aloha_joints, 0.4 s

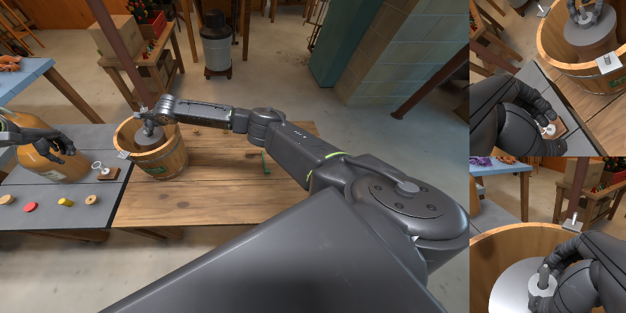R joints 67 11 -73 70 45 -46 73, 647 89 237, 1 56 -83, 100 0 1, 24, tips 12 21 104, 19 57 105, 5 58 105, -8 36 47, -18 35 43. L joints 109 58 -114 90 99 -59 5, 561 300 313, -22 8 -97, -88 42 23, 23, tips 13 -21 105, 18 -56 106, 4 -57 106, -11 -57 103, -23 -59 92. Torso joints 753. Base. Camera 119 -29 691, 50 -25 -83, -44 -90 0
[1.899, 1.008, -1.985, 1.573, 1.733, -1.023, 0.087, 0.28, 0.013, -0.021, 0.105, 0.018, -0.056, 0.106, 0.004, -0.057, 0.106, -0.011, -0.057, 0.103, -0.023, -0.059, 0.092, 1.161, 0.197, -1.281, 1.215, 0.790, -0.803, 1.280, 0.30, 0.012, 0.021, 0.104, 0.019, 0.057, 0.105, 0.005, 0.058, 0.105, -0.008, 0.036, 0.047, -0.018, 0.035, 0.043, 0.753, 0.000, 0.000, 0.000]

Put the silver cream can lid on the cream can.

[1.899, 1.008, -1.985, 1.573, 1.733, -1.023, 0.086, 0.28, 0.013, -0.022, 0.105, 0.018, -0.056, 0.106, 0.003, -0.057, 0.106, -0.011, -0.058, 0.103, -0.024, -0.058, 0.092, 1.145, 0.191, -1.284, 1.198, 0.779, -0.785, 1.276, 0.12, 0.015, 0.043, 0.097, 0.018, 0.044, 0.101, 0.005, 0.046, 0.100, -0.008, 0.035, 0.047, -0.018, 0.034, 0.044, 0.753, 0.000, 0.000, 0.000]
